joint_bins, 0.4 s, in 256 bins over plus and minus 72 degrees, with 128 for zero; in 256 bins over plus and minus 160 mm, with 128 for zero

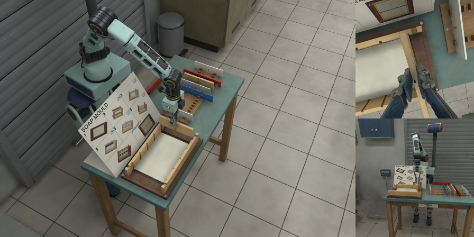R joints 24 34 32 105 -22 48 10, 509 13 137, -1 2 -100, -15 99 2, 11. Torso joints 389. Base. Camera 1171 -824 1395, -40 52 -76, 80 60 -1

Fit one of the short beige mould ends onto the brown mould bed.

126 131 126 127 126 128 130 0 128 128 128 128
